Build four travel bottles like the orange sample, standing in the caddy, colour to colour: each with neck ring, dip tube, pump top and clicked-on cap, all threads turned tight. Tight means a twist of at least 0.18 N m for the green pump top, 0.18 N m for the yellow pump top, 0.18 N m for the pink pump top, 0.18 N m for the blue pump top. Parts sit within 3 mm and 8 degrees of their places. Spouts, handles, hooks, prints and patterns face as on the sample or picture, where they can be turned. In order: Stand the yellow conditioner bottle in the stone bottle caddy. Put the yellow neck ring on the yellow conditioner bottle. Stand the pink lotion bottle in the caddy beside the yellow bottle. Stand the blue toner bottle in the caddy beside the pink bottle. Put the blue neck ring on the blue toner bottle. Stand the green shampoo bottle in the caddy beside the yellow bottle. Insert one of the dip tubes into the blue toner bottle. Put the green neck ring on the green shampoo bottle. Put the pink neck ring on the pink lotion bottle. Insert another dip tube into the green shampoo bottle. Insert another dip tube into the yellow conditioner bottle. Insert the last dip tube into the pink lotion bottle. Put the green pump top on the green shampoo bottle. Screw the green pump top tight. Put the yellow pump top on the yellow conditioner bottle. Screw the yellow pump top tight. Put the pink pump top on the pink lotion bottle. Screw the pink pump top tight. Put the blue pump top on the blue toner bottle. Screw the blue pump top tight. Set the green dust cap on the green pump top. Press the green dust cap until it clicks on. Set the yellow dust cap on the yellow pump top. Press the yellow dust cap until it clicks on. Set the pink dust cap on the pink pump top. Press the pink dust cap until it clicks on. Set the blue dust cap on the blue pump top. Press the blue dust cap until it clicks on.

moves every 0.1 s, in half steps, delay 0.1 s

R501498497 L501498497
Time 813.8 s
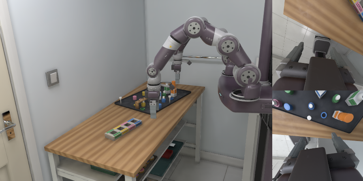C518 R574643710501600499520501598094e602536670 L518635549500600500520500598094e565527537

B500498503
B501493511
B503486522
B505478534
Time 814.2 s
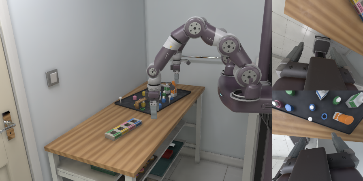C518 R571643709501600499518500598094e601536670 L519635548500600500518500598094e565527538

B507471544
B509465553
B510461561
B511457569
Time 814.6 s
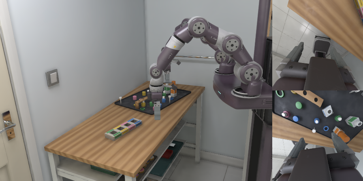C518 R551643711501600499504501600094e588536676 L522635544500600500504500600094e569528540

B512453574
B513450577
B514449579
B514449580
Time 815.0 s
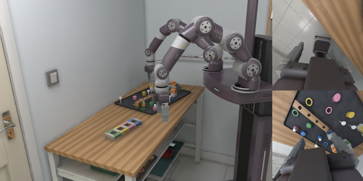C518 R519643708501600500482501598094e564536681 L528635538499600500482500598094e575528544

B514450579
B513452576
B512455571
B510459565
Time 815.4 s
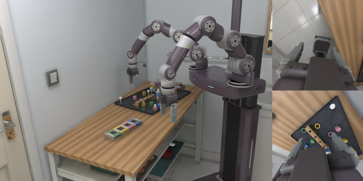C518 R484644695501600500457501590094e531536680 L536635533500600500457500590094e580528552

B509464557
B507469548
B506475538
B504482528
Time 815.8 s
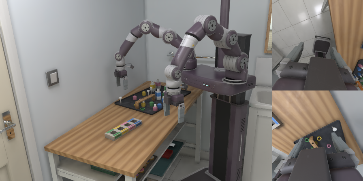C518 R468644685501600500445501584094e518536677 L541635532500600500445500584094e582527555

B502489517
hold
hold
hold
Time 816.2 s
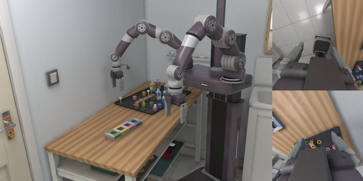C518 R463643681501600500442501581094e512536675 L542635531500600500442500581094e583527557

hold
hold
hold
hold
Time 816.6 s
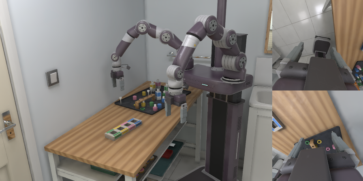C518 R463643681501600500442501581094e512536675 L542635531500600500442500581094e583527557

hold
R512496511500504500460
R521498527500510500500
R532500546500518500500
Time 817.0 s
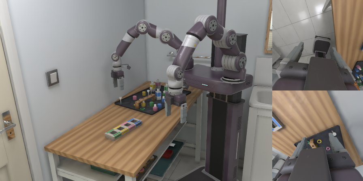C518 R464643683501600500444501583061e512536676 L542635531500600500442500581094e583527558

R543498562500524500500
R558498580501532502500
R567500596501538502500
R572502603500540500500
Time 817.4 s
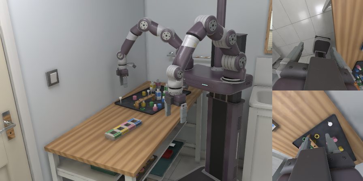C518 R476644700500600499465501594054e518532687 L542635531500600500442500581094e583527558

R574502604502540499500
R574502604502540499500
R572502605502540499500
R572502605502540499500
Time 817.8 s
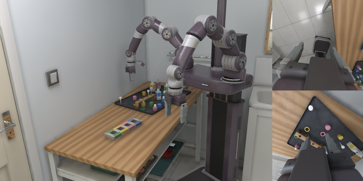C518 R489645720500600499490501599054e524531697 L542635531500600500442500581094e583528557

R574504604502540499500
R574506604502540499500
R574506604502540499500
R572506605502540499500
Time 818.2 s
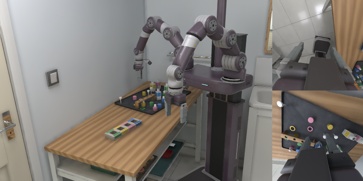C518 R504646741499600499520501598054e533532710 L542635531500600500442500581094e583528557

R572508605502540499500
R572510603502542499500
R572514603502540499500
R567516594502536499500
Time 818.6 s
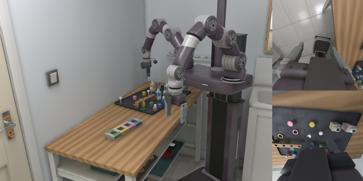C518 R519648763499600499548501588054e542537722 L542635531500600500442500581094e583528557

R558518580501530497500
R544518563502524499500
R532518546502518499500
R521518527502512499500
